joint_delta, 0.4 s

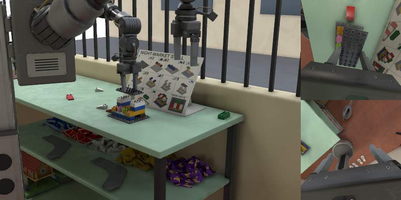R joints 132 40 -116 117 -78 29 163, 459 -293 362, 0 0 -100, 0 -100 0, 110. L joints 98 39 -114 120 -71 -4 101, 444 267 138, 0 1 -100, 93 38 0, 57. Torso joints 767. Base. Camera -44 -1346 560, 33 90 -27, 94 -34 0

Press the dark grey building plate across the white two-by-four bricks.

R500501500499500500498500 L474489501482513480519490 B500500500
